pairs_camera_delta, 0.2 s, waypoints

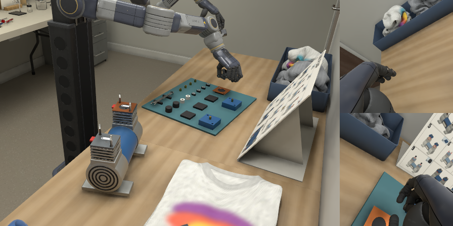R 238 -129 1411, -5 87 49, 82 31 -48, 12, tips 17 28 106, 17 66 108, 7 43 74, -10 40 66, -22 39 59. L 196 -424 1710, -5 87 48, -99 -11 10, 96, tips 15 12 123, 21 -106 124, 4 -106 125, -13 -107 122, -28 -104 102. Base. Camera 1425, 5 -87 -49

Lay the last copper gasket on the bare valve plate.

R: position x=-1 y=+9 z=+5 grip=-1 thumb thumb_x=+0 thumb_y=+0 thumb_z=+0 index index_x=+0 index_y=-1 index_z=+0 middle middle_x=+0 middle_y=+1 middle_z=+0 ring ring_x=+0 ring_y=+0 ring_z=+0 little little_x=+0 little_y=+0 little_z=+0 | L: position x=+0 y=+0 z=+0 | base forward=+0 left=+0 turn_left=+0.0
